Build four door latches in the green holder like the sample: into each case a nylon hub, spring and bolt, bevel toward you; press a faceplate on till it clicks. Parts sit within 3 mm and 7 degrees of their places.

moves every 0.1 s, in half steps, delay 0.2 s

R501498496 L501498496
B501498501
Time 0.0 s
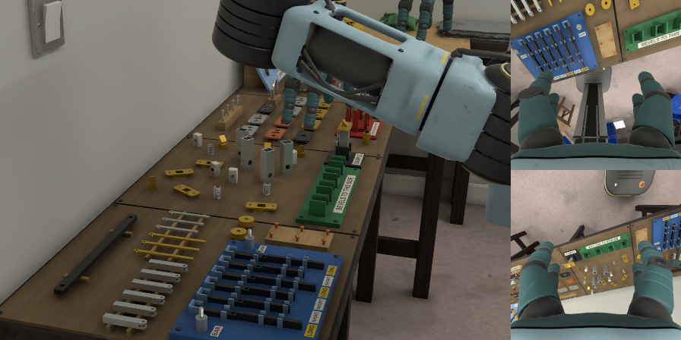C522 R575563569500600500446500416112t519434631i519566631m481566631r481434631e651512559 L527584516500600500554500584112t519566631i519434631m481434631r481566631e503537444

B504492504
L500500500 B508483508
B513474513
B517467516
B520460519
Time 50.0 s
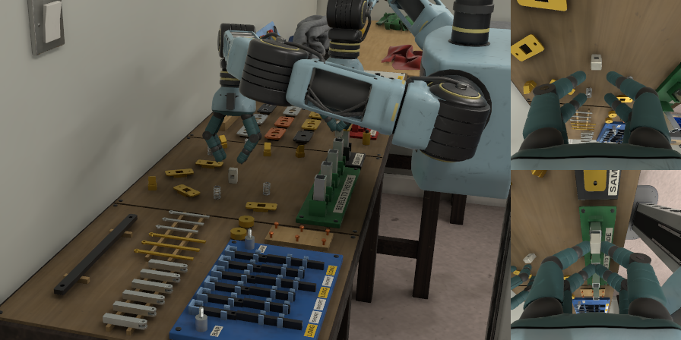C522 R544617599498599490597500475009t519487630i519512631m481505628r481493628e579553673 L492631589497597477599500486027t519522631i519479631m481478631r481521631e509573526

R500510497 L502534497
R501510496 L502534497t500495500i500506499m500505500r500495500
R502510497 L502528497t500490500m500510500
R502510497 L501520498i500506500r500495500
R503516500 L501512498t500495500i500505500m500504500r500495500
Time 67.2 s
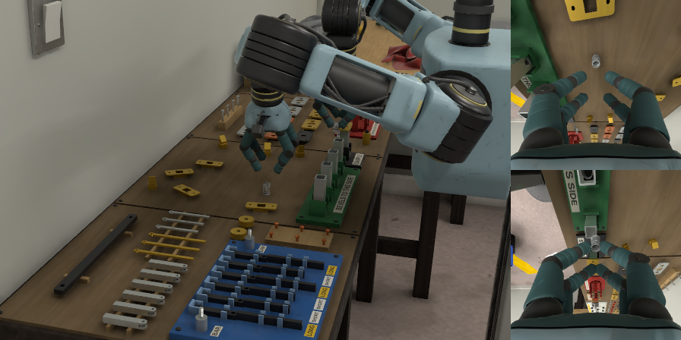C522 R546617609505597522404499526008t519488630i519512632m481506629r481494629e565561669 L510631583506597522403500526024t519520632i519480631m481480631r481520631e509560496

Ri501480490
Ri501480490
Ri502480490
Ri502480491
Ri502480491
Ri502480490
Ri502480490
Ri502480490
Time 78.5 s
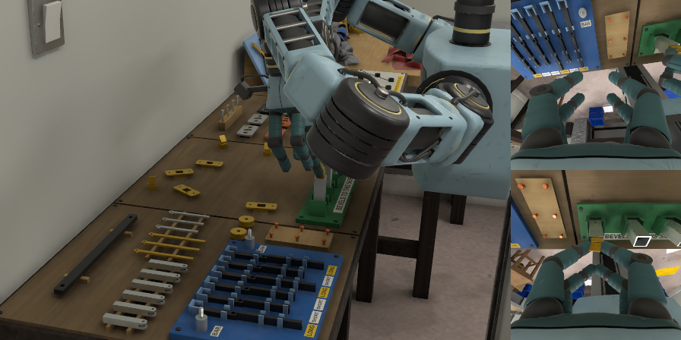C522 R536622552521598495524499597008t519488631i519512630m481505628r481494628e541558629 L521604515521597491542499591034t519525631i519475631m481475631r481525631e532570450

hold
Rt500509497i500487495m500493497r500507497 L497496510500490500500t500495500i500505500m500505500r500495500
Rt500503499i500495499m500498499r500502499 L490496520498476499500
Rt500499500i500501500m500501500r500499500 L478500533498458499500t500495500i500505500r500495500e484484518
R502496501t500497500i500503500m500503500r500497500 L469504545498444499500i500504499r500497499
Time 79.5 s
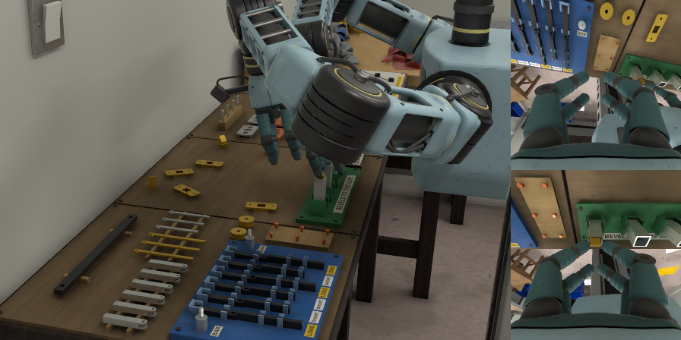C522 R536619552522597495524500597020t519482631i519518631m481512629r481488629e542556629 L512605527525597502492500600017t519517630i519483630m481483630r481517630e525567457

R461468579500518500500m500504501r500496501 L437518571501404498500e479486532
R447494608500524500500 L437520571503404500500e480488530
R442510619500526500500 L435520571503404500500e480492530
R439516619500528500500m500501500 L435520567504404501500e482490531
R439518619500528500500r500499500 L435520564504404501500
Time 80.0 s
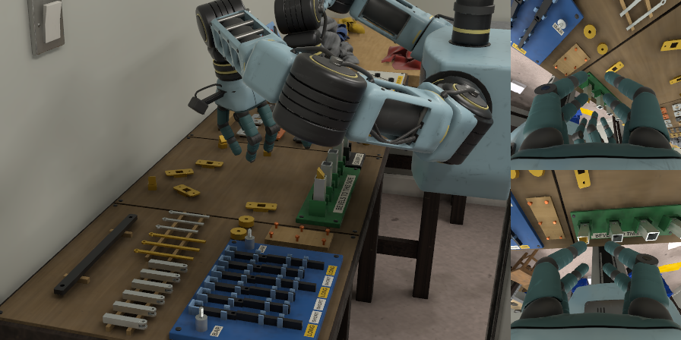C522 R529610565521597492534500594023t519480631i519520631m481519631r481481631e547555642 L498609542520596518430501571022t519520631i519481631m481481631r481519631e520564464

R439520619502528501500 L433520563504404501500
R440522620502526501500 L433522563506404502500
R439524619503526500500 L433522560506404502500
R438526621503526500500e527520545 L434522558506404502500
R439526619502526501500 L434522555505404504500
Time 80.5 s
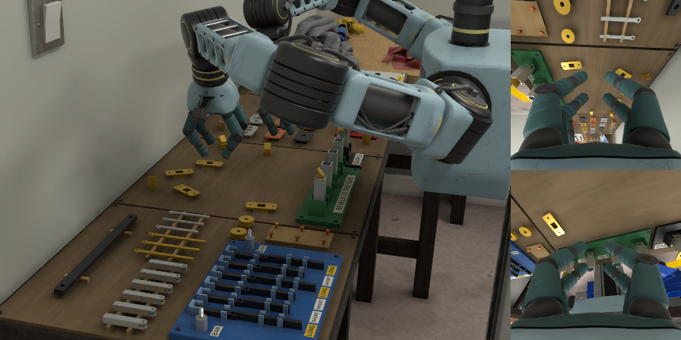C522 R515615590519597488553501585023t519480631i519520631m481520631r481480631e553561658 L483614556503596529400500509022t519520631i519481631m481481631r481519631e516562472

R439528619502528501500 L434524555505404504500
R439530619502528501500 L435526554505404504500e482476581
R436530619502528501500 L436526552504404505500e484478588
R437534618502526501500 L437526551504404505500e486484596
R440534615502526501500 L437528551504404505500e487494605
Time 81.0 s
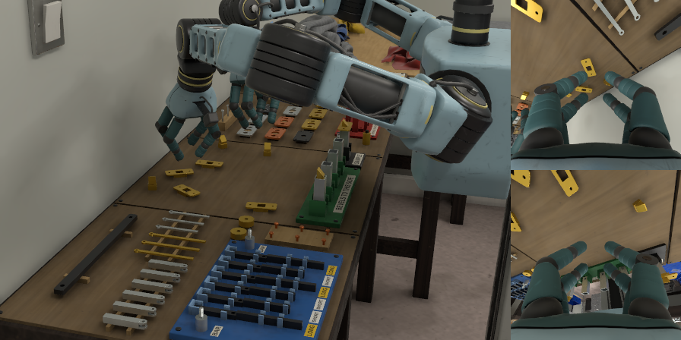C522 R503620613517597484567500574023t519480631i519520631m481520631r481480631e557564664 L470619566484595527415500448022t519520631i519481631m481481631r481519631e513559483

R448536601502522501500 L440530550504404505500
R456534582503518502500 L443532547501406506500
R469530559503514502500 L452532541501418506500
R479526539 L459530535501430506500
R487518520502506501500 L472526524501448506500
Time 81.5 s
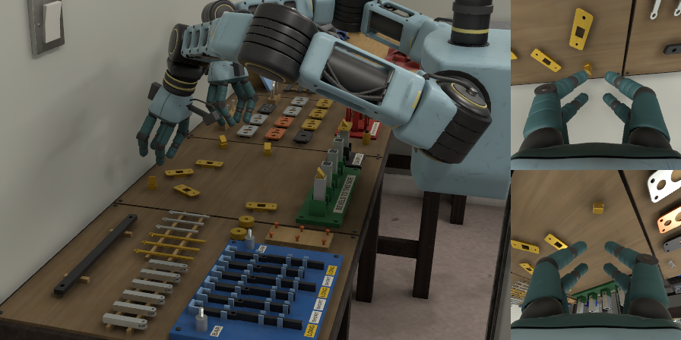C522 R491627636515597481579500561023t519480631i519520631m481520631r481480631e557570665 L456625577468594510469500405022t519520631i519481631m481481631r481519631e510558505

R494512508 L481522516500464503500
L491518508500480503500
L496512505500490503500
L500506500
hold
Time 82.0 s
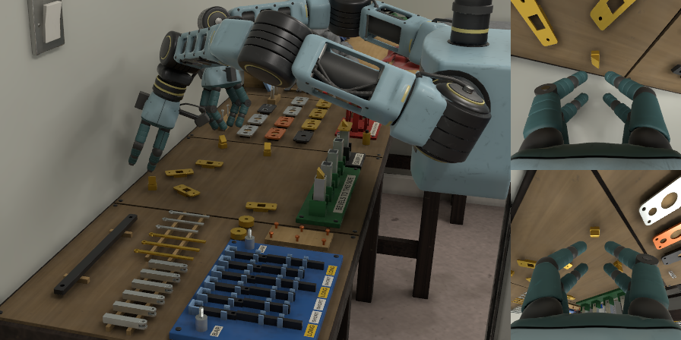C522 R487631641513597481582500557023t519480631i519520631m481520631r481480631e556572665 L449631582465593497506499400022t519520631i519481631m481481631r481519631e510564521

hold
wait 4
R502498494 L502498494
hold
hold
hold
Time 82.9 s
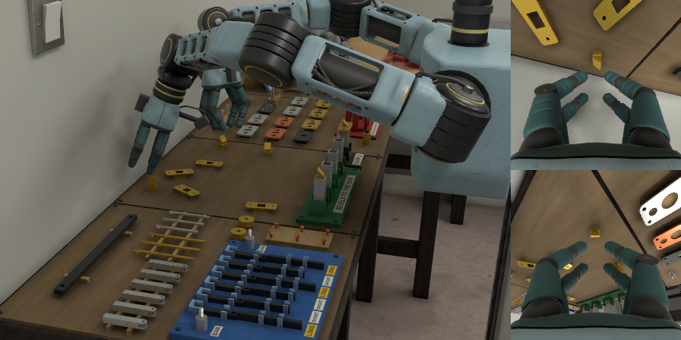C522 R487631641513597482582500557023t519480631i519520631m481520631r481480631e556572665 L449632582464593497507499400022t519520631i519481631m481481631r481519631e510564521

hold
R502514497
R502528497
R502536497
R501536498t500505500i500496500m500496500r500505500
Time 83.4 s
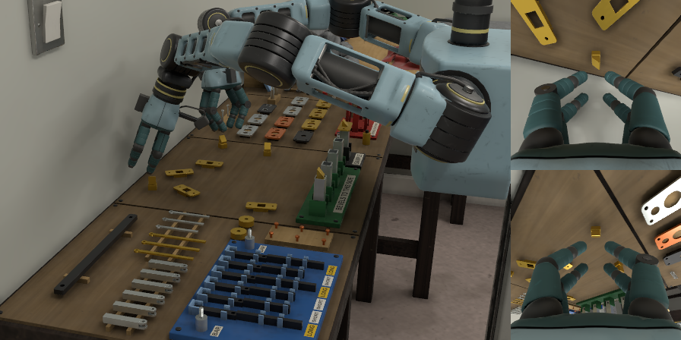C522 R487633641513597482582500557023t519480631i519520631m481520631r481480631e555573665 L449632582464593497507499400022t519520631i519481631m481481631r481519631e510564521

R503528500
R503522500t500505500m500496500
Rt500505500i500496500m500496500r500505500
Rt500505500i500496500m500496500r500505500
R502500497i500496500m500496500
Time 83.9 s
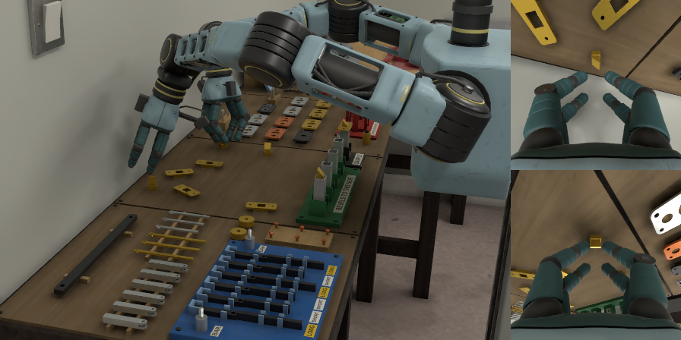C522 R487639641513597482582500558015t519485631i519516631m481516631r481484631e555575665 L449632582464593497507499400022t519520631i519481631m481481631r481519631e510564521

Rt499500500i500501500m500496500r500504500
Rt500504498i500494498m500495498r500505498
Rt500509496i500487495m500489495r500511495
Rt500512495i500481492m500485493r500515493
Rm500488494r500512494
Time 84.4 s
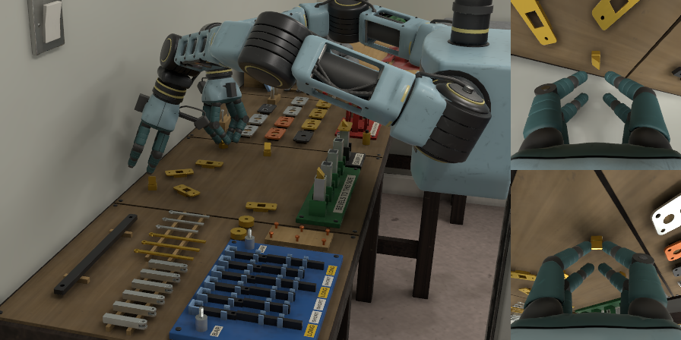C522 R487640641513597482582500557011t518488631i519515631m481510630r481491630e555576665 L449632582464593497507499400022t519520631i519481631m481481631r481519631e510564521

R506494495500498500500t500512495i500482492m500490495r500511495
R516484489500494500500m500490495
R535472476500488500500t500511495
R557462463500482500500e527474520
R583454449500474500500e541468528
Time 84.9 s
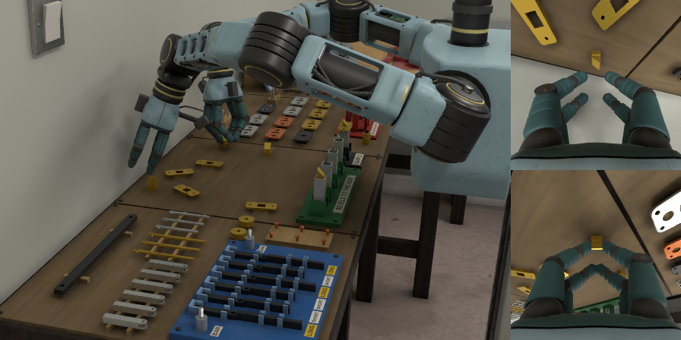C522 R489638640513597482581500559008t519489631i519514631m481506628r481495628e556575666 L449632582464593497507499400022t519520631i519481631m481481631r481519631e510564521

R604446438500468500500e547466530
R618444428500462500500
R625444423500460497500
R626446422500460497500
R626448422500460497500
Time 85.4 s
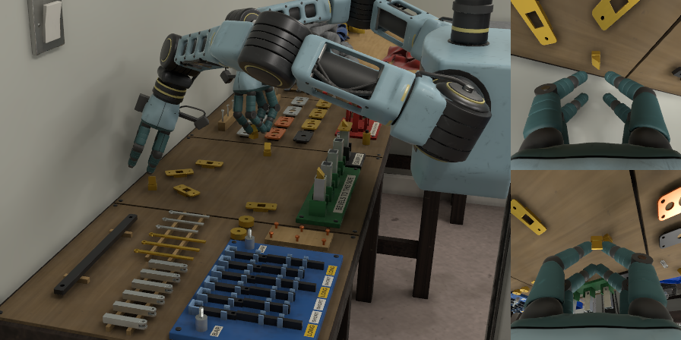C522 R510627626516598486564500577008t518489630i519514631m481506628r481495629e567568673 L449632582464593497507499400022t519520631i519481631m481481631r481519631e510563521

R626452422500460497500e525476506
R629456421500458497500e518470499
R621464425500462497500
R606474434500466497500
R584486448500474497500
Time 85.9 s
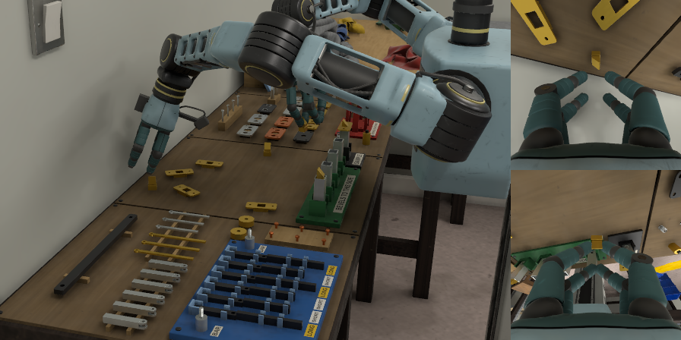C522 R536617610519598492539500592008t518489630i519514631m481506628r481495629e573563675 L449632582464593497507499400022t519520631i519481631m481481631r481519631e510564521

R560498463500480497500
R541506475 L501500498
R522508487498492499500
R510506493498496499500
hold
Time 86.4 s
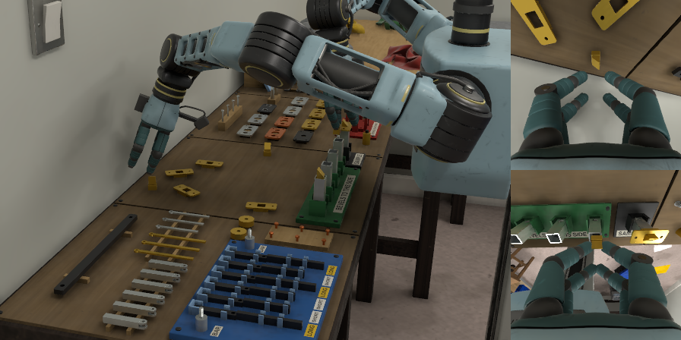C522 R549617603521598495526499596008t518489630i519514631m481506628r481495629e572561673 L449632582464593497507499400022t519520631i519481631m481481631r481519631e510564521

Rt500510496i499481492
hold
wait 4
R502504497500504500500 L502514497
R502508497500506500500 L502528497
R501510498 L502538497
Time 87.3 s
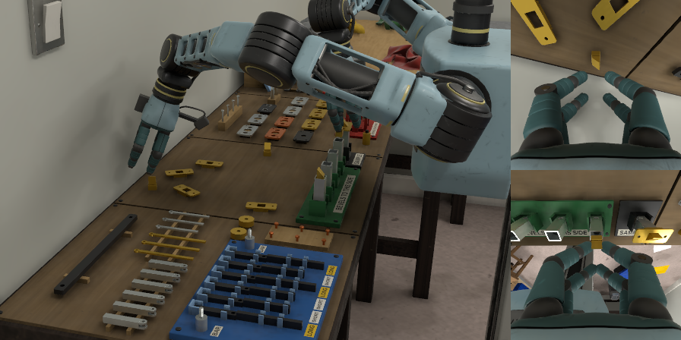C522 R549617602522597494525500597008t518489631i519514631m481506628r481495629e572561673 L449632582464593497507499400022t519520631i519481631m481481631r481519631e510564521

R500510497 L503536500t500495500i500505500m500504500r500495500
R500510497 L503530500
R501510498i499481491 L503520500t500495500i500505500m500504500
R503514500 L502512497t500495500i500505500m500504500r500495500
R504518498 Lt500495500i500505500m500504500r500495500
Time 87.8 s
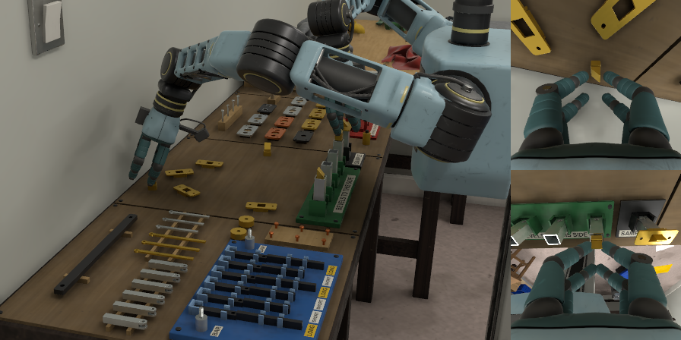C522 R549619602522597494528500596008t518489631i519514631m481506628r481495629e572562674 L449639582464593497507499400016t519516631i519484631m481483631r481516631e509567521

R502514497 Lt500495500i500505500m500504500
R501508498 L501500498t500500499i500500499m500504500r500497500
R501502498 Lt500497499i500505498m500503499r500497499
Lt500493497i500512495m500508496r500491496
Lt500488495i500518492m500514493r500485493
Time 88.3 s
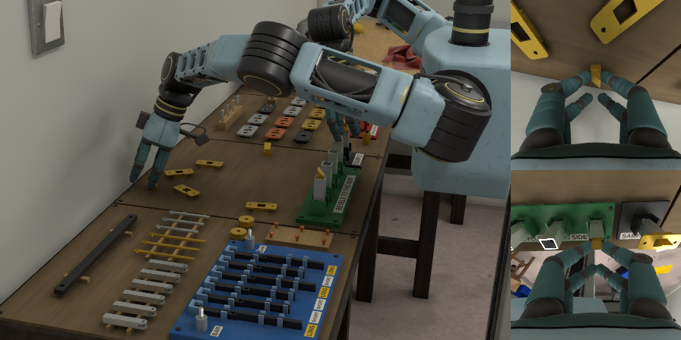C522 R549623602522597494528500596008t518489631i519514631m481506628r481495629e571563674 L449640582464593497507499400010t519512631i519487632m481489631r481510631e509567522

Ri499481491 Lt500488494i500519491m500514493r500486492
Rt500505498i499490496m500495498r500505498 L507494498500506500500t500488495r500489494
Rt500501500i500501500m500501500r500501500 L514486498500514500500
Rt500498500i500502500m500502500r500498500 L528474499500528500500
Rt500496500i500504500m500504500r500496500 L548464499500544500500
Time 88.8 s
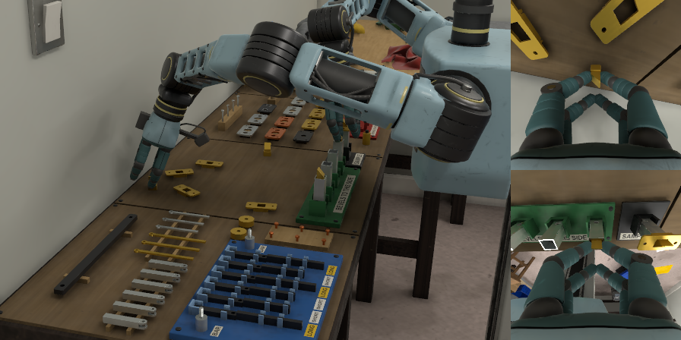C522 R549623602522597494528500596009t518489631i519514631m481507628r481494629e571563674 L449640582464593497505499400006t519511630i519488631m481493628r481505628e509567520

R501490498t500493500i500506500m500507501r500491501 L570456497501562498500
R501476498t500493500m500508502r500490502 L590452497501576498500
R485470506500510500500t500496500i500502500m500508502r500491502 L606450494501586498500
R460476517500524500500i500499500r500494501e509492502 L618452493500588500500
R433486533500540500500t500499500i500499500m500505501r500495501 L626454492500588500500
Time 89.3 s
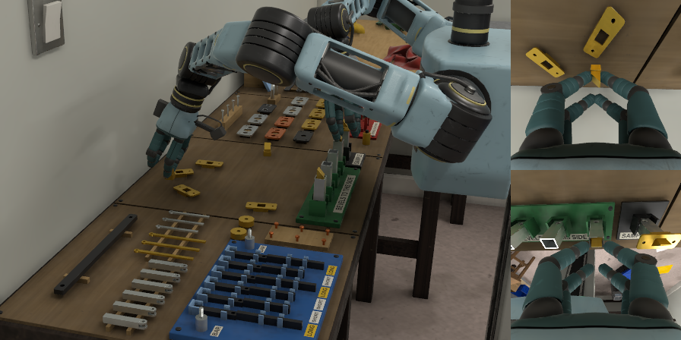C522 R549620602522597493528500596023t518481631i519520631m481514630r481486630e572562674 L462632582466593512466500406006t519511631i519488631m481493628r481505628e510558506

R412498544502554501500 L630458490498586499500e517480428
R402504554502566501500r500498500 L634460488498584499500e517486433
R400510558502572501500 L636464484500582497500e517494438
R404514558502578501500 L640466482500580497500
R410518558502580501500 L643470479500578497500
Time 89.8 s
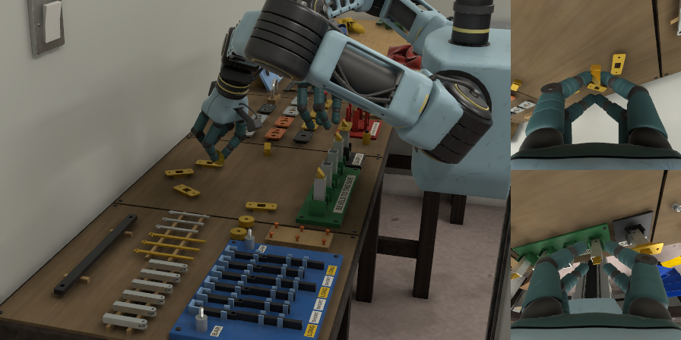C522 R533619610519597486559500581023t518480631i519520631m481519631r481481631e574564675 L489623581479593530417499444006t519511631i519488631m481493628r481505628e514553490

R420524557502584501500 L645472476498576499500
R431528559502588501500 L648478475498574499500
R447534555502584501500e513508510 L640484477498568499500
R462534544502574501500 L623490479500558497500
R475534534502558501500 L596496482500546497500
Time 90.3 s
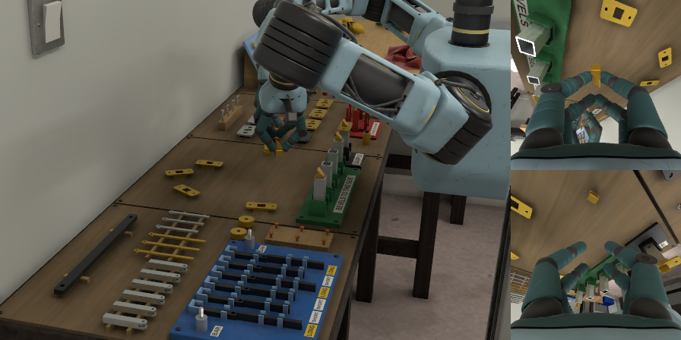C522 R515623623508597478594499533023t518480631i519520631m481520631r481480631e575567677 L520617577497593536400498497006t519511631i519488631m481493628r481505628e516553481

R489532522502540501500 L571504485500532497500
R495526514502524501500 L546508489500522497500
R499520504502512501500 L526508495
L512506497
R501504498
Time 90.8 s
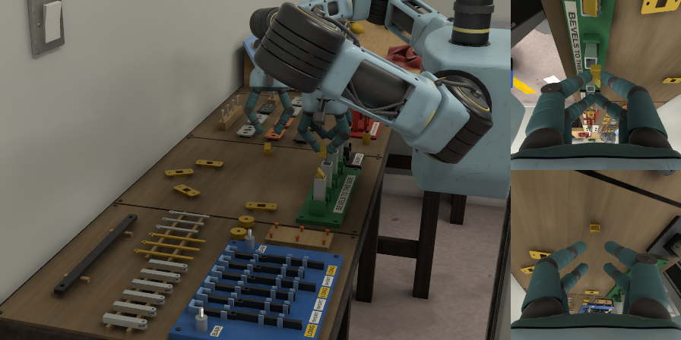C522 R510630629500597477600499498023t518480631i519520631m481520631r481480631e577568678 L537617574508593535403499524006t519511631i519488631m481493628r481505628e516554480

hold
hold
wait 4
R501514498 L501504498496502499500
R501528498 L501510498494504498500
R501538498 L500512500
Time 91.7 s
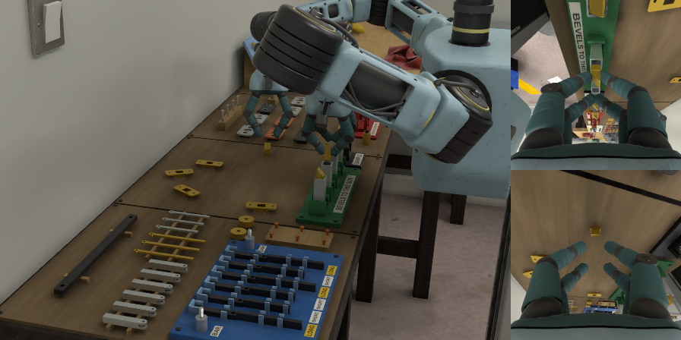C522 R510631629500597478600500497023t518480631i519520631m481520631r481480631e577569678 L537618573509593535403500525006t519511631i519488631m481493628r481505628e515554481

R503538500t500505500i500495500m500495500r500505500 L500510500
R503530500500502500500 L503508500499502502500
R503520500i500495500m500495500 L504508498
R501510498t500505500i500495500m500495500r500505500 L504508498
Rt500505500i500495500m500495500r500505500 L501510498500500500500
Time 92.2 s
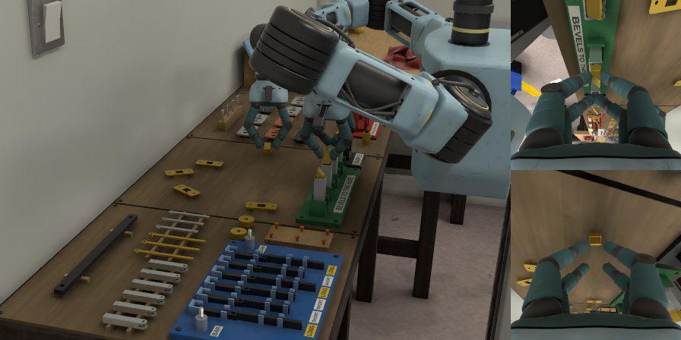C522 R510638629500597478600499497017t518483631i519517631m481517631r481483631e576571678 L537620574511594532404502527006t519511631i519488631m481493628r481505628e515555482

Rt500505500m500495500 L501508498
R501500498t500502499i500495498m500496499r500503499
Rt500506497i500488495m500491496r500509496
Rt500510495i500481491m500486493r500514493
Rm500487493r500513493
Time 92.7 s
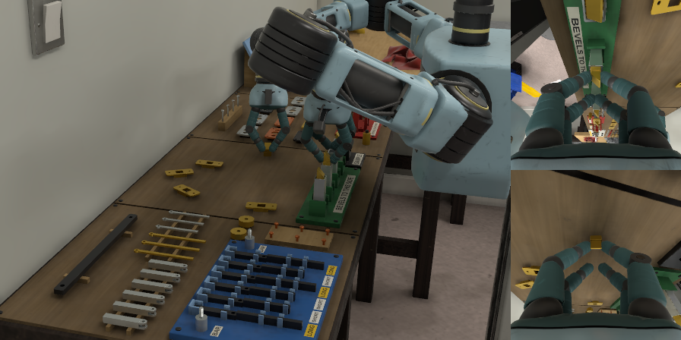C522 R510639629500597478600499496011t518487632i519514632m481511631r481489631e575571678 L537622574510594532404501528006t519511631i519488631m481493628r481505628e514555483

Rt500512495i500481491m500489494r500511494
Rr500511495 Lt500494498i500510496m500505498r500495498
Lt500501500i500501500m500499500r500499500
Lt500502500i500498500m500498500r500502500
Lt500504500i500496500m500496500r500504500
Lt500505500i500494500m500495501r500508501
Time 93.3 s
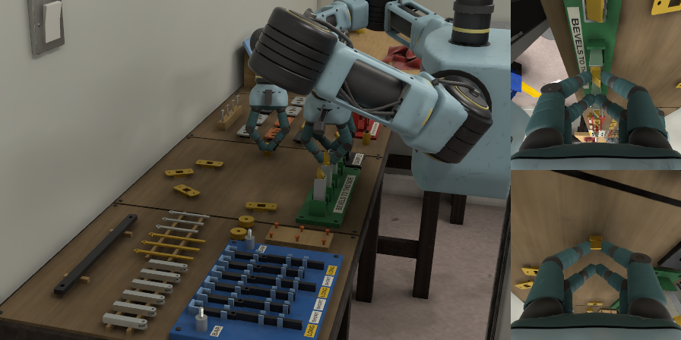C522 R510640629500597478600499496008t518488630i519512631m481505628r481494628e575571678 L537622574510594532404501528009t519512631i519487631m481492629r481505629e514555483

Lt500505500m500493502r500509502
Li500497500m500493502r500509502
hold
R505494494500496500500 Lr500504501
R511486488500490500500 Lm500498501
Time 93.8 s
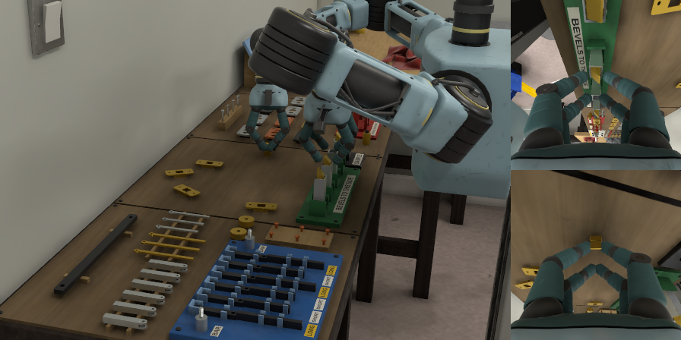C522 R510640629500597478600499496008t518488630i519512631m481505628r481494628e575571678 L537622574510594532404501528020t519518631i519482631m481485630r481515630e514555483

R522474474500478500500 L501490498
R534462458500466500500 L501476498m500499500r500501500e508490496
R547454440500450500500 L494460498499494502500e512482494
R558446426500438500500 L482452497496484502500e515476496
R565444416500430500500 L457460498490466503500t500507500i500493500m500492500r500508500
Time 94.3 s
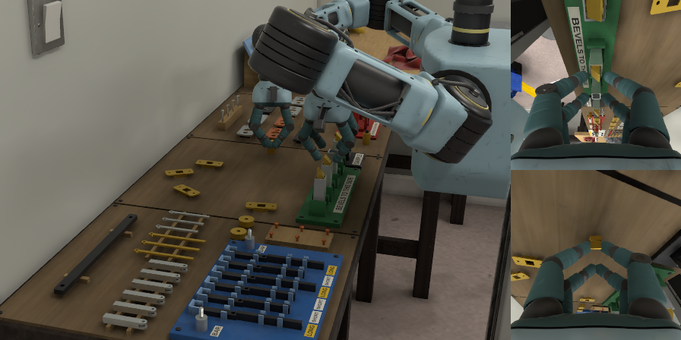C522 R514635624503597478599500511008t518488630i519512631m481505628r481494628e575570678 L537620574510594532404501527020t519518631i519482631m481482631r481518631e515554482

R570444413500424500500e474466475 L426482499483446502500
R571448411498422499500 L399502502479434502500
R570450413498422499500 L380516503477430500500
R570454413498422499500 L371522506477434500500
R570456413498422499500 L367526508478438499500
